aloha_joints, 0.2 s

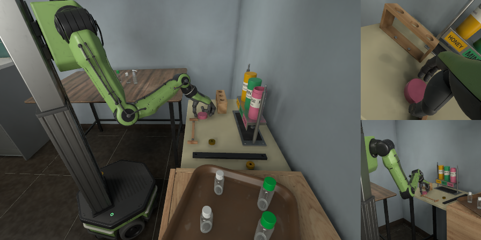R joints 6 18 104 -78 30, 511 -296 799, 0 0 -100, 89 -46 0, 59, tips 15 11 124, 23 85 125, 6 85 125, -10 40 66. Torso joints 702. Base. Camera 14 -936 1292, 41 73 -55, 85 -52 -6
[0.112, 0.310, 1.809, -1.355, 0.527, 0.61, 0.015, 0.011, 0.124, 0.023, 0.085, 0.125, 0.006, 0.085, 0.125, -0.010, 0.040, 0.066, 0.702, 0.000, 0.000, 0.000]

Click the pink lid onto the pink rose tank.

[0.109, 0.308, 1.799, -1.341, 0.527, 0.60, 0.015, 0.009, 0.124, 0.024, 0.085, 0.125, 0.006, 0.085, 0.126, -0.010, 0.040, 0.066, 0.702, 0.000, 0.000, 0.000]
